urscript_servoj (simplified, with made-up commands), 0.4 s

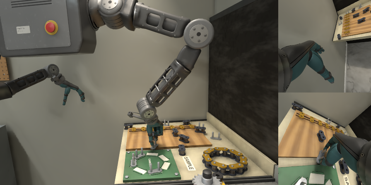R joints -24 75 -59 117 -38 -56 127, 166 -372 46, 0 0 -100, 95 -32 0, 22, tips 15 21 124, 16 72 125, 7 43 72, -10 40 64. L joints -17 21 -17 130 27 -71 -18, 352 121 209, -1 -1 -100, -71 71 0, 96, tips 15 12 123, 21 -106 124, 4 -106 125, -13 -107 122. Torso joints 608. Base. Camera -713 -439 456, 97 14 -18, 14 -99 -5
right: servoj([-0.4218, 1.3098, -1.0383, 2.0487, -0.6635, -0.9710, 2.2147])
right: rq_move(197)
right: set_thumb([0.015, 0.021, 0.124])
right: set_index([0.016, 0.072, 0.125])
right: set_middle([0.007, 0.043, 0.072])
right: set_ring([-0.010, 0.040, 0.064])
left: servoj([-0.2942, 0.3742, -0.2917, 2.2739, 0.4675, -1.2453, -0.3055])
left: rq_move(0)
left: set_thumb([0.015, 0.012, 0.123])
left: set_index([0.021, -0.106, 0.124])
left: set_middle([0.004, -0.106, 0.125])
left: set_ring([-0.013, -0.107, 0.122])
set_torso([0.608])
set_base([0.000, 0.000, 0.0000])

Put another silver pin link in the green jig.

right: servoj([-0.4664, 1.4437, -1.0373, 2.1921, -0.6591, -1.0314, 2.2612])
right: rq_move(235)
right: set_thumb([0.016, 0.032, 0.122])
right: set_index([0.016, 0.061, 0.123])
right: set_middle([0.007, 0.043, 0.067])
right: set_ring([-0.010, 0.040, 0.059])
set_base([0.000, 0.000, 0.0004])
